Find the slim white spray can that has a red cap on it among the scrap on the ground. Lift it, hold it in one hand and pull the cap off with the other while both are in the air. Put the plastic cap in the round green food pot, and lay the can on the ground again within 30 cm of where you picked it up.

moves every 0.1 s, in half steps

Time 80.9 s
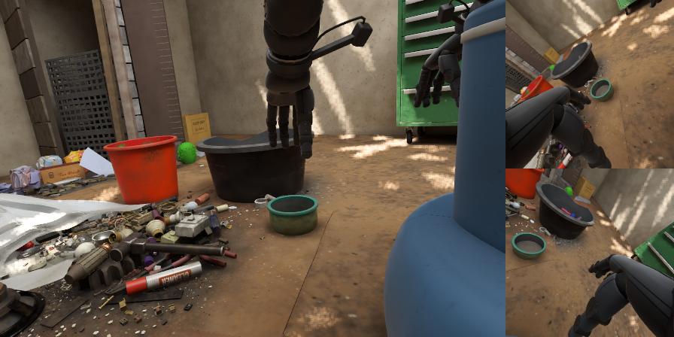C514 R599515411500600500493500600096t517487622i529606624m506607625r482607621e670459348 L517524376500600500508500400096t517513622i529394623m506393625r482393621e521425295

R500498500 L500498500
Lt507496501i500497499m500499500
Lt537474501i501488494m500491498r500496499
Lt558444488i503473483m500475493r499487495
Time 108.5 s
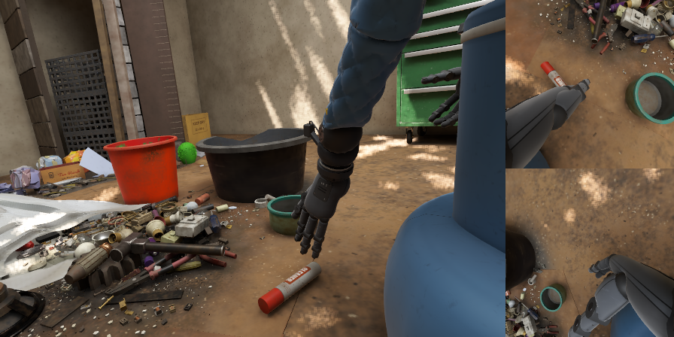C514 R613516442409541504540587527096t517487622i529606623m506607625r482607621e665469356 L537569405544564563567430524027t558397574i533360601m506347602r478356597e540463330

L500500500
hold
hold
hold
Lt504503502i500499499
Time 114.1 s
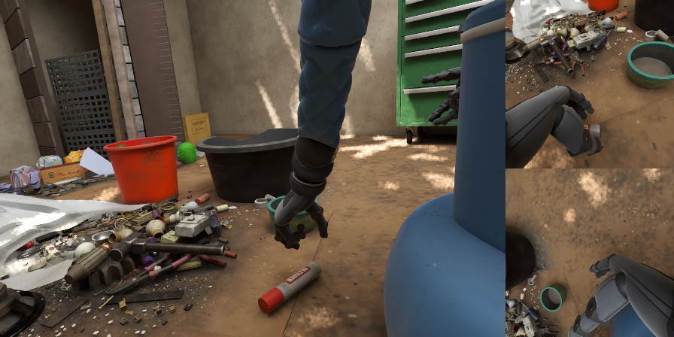C514 R613516442409541504540587527096t517487622i529606623m506607625r487540566e665469356 L521578393539591513588467466046t517484624i526422625m506422624r487460567e525463333

L471512479491546529500t500494499i500504499m500503499r500500499
L471514477491546527500t499500500i500502500m500502500r500500499
L473518477489546527500t500496500i500503500m500503500
L475520480489544527500t500502500i500499500m500500501r500500501
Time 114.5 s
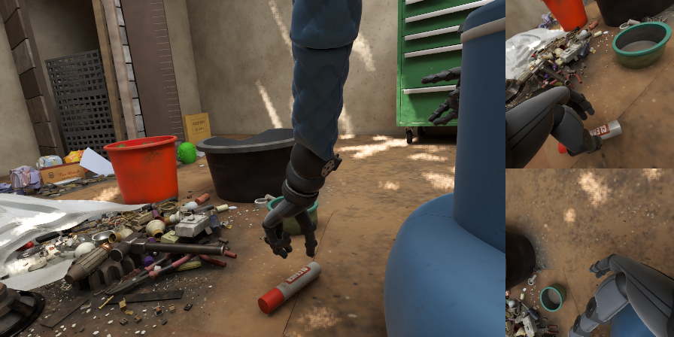C514 R613516442409541504540587527096t517487622i529606623m506607625r487540566e665469356 L514582387520598495576481438041t517481623i526424625m506424624r487460566e524463336

L483526483493532519500t500501500r500500501
L492530488496518510500m500499500
L501530492e519516544
L505528495e506514550
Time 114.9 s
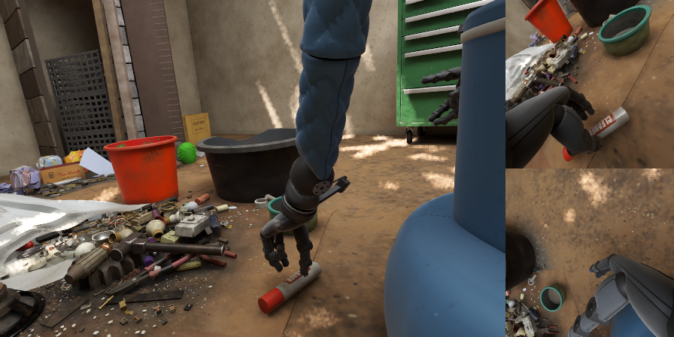C514 R613516442409541504540587527096t517487622i529606623m506607625r487540566e665469356 L511588384510599489566485427042t517482623i526424624m506424625r487460567e528466343

L505524497
L500520498
L500514498
L500510498
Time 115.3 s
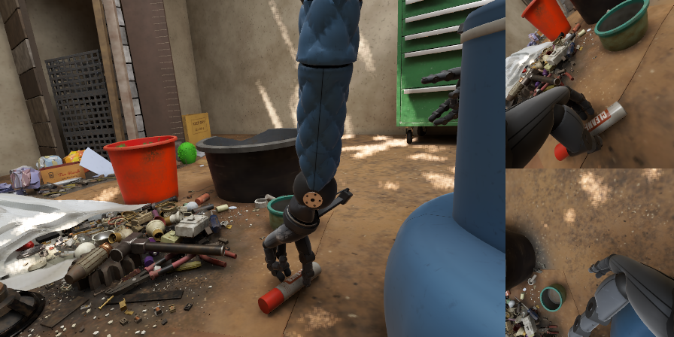C514 R613516442409541504540587527096t517487622i529606623m506607625r487540566e665469356 L512594384509599489566486427042t517482623i526424624m506424624r487460567e528468353

L505510497
L502508500
L498502502
hold
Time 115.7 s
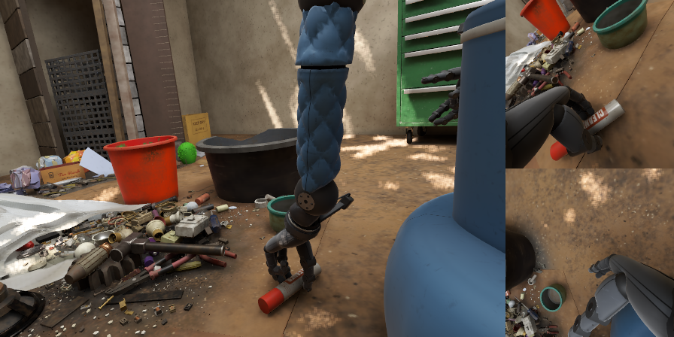C514 R613516442409541504540587527096t517487622i529606623m506607625r487540566e665469356 L512596384509599489566486427042t517482623i526424624m506424624r487460567e530469362

hold
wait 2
Lt500497500i500502500m500503500
Lt500495500i500504500m500505500
Li500504500
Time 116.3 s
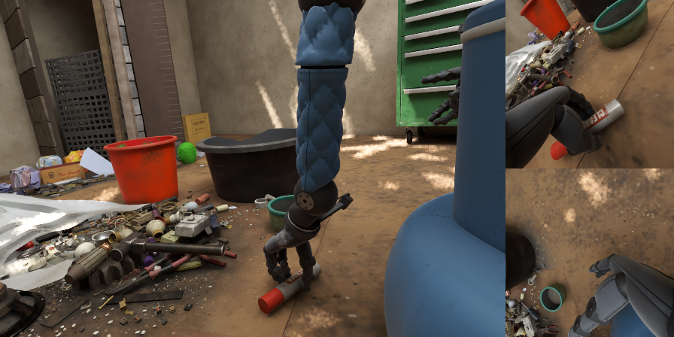C514 R613516442409541504540587527096t517487622i529606623m506607625r487540566e665469356 L512596383509599489566485427038t517480623i526425624m506426624r487460567e531470363

Lt500496500i500504500m500505500
L500496500t500496500i500504500m500505500
Li500504500m500505500
Lt500496500i500504500m500505500
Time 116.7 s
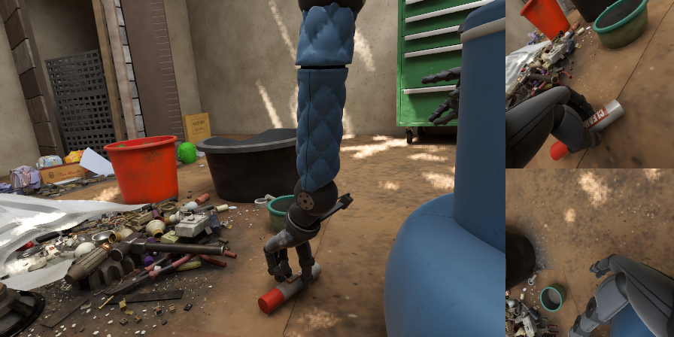C514 R613516442409541504540587527096t517487622i529606623m506607625r487540566e665469356 L512596384509599489566485427028t517476624i526430624m506432625r487460567e531469363

Lt500501500i500504500m500500499
Li500504500m500499500
Lt500499500i500499500m500501500
Lt501490498i500502499m500505499r500500499
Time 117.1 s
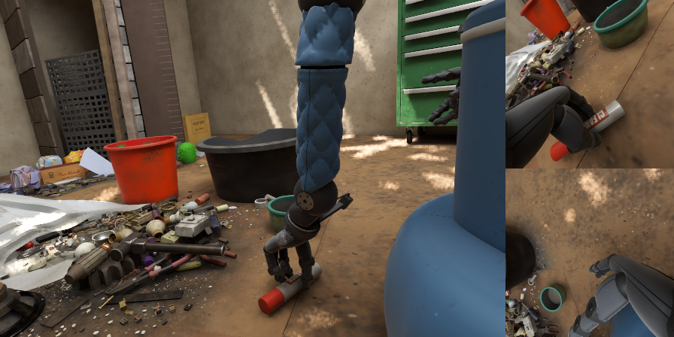C514 R613516442409541504540587527096t517487622i529606623m506607625r487540566e665469356 L512596384509599489566485427028t517477624i525433625m506432625r487460567e530469363

Lt501482496i500505499m500509498r500500497
Lt502479494i499509497m500510496
Lr500500497
Li499510498m500511496r500500497
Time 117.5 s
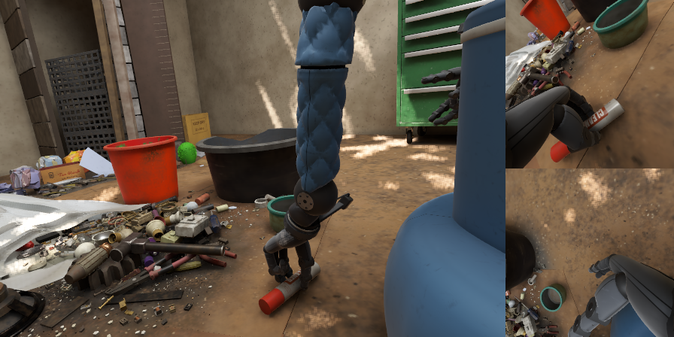C514 R613516442409541504540587527096t517487622i529606623m506607625r487540566e665469356 L512596383509599489566485427024t517474623i525433624m506434624r487460564e530469363

Lr500500497
Lr500500497
hold
Li499509497m500510496r500500497
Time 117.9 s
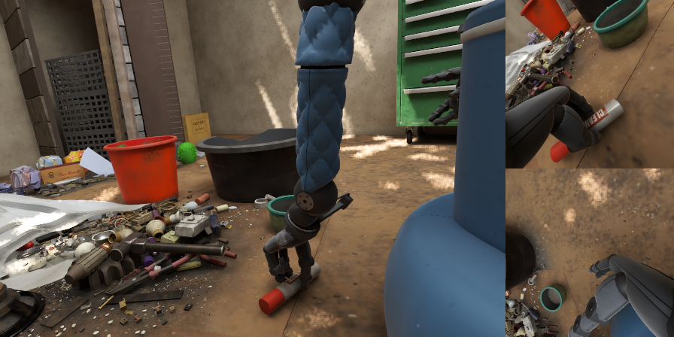C514 R613516442409541504540587527096t517487622i529606623m506607625r487540566e665469356 L512596383509599489567485427024t517474623i525434625m506434625r487460560e530469363

R500498502t500505502i499495501m500494500 L504496499e495500479
R499500506t500511502i499489501m500489500e510504514 L504488499e488496449
R498500510t500511502i499489501m500488500e515504519 L502478500r500499498e491492432
R499500508t500510500i499488500m500488500e513502516 L503470507e500490429
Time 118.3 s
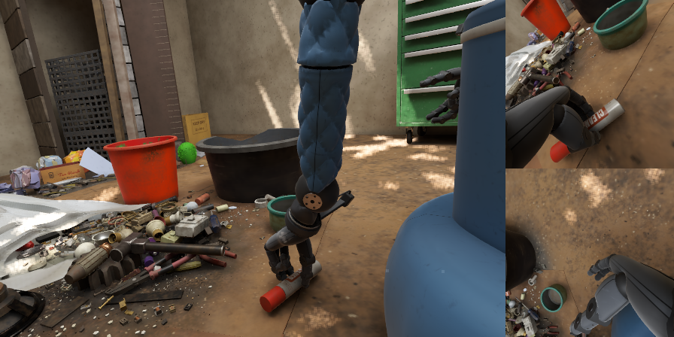C514 R613516444409541504540588527084t517496624i528596625m506597625r487540566e667469358 L513594384510599489567485427023t517474623i525434624m506434624r487460558e529469353

R499502508t500510500i499488500m500488500e511504516 L507468507e507490436
R499502508t500509500i499489500m500488500e510502516 L511462510502502502500r500498499e506488442
R499500508t500512500i499489500m500488500e510502516 L516454513
R499500508t500511500i500495500m500495500e511502516 L522450516
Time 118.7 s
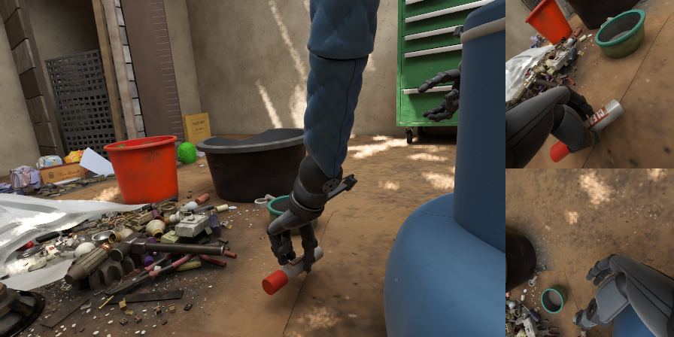C514 R612517446409541504540587527058t517508624i527582625m506583625r487540566e670470361 L515586386509599489567486427023t517474623i525434624m506434624r486457556e529466339

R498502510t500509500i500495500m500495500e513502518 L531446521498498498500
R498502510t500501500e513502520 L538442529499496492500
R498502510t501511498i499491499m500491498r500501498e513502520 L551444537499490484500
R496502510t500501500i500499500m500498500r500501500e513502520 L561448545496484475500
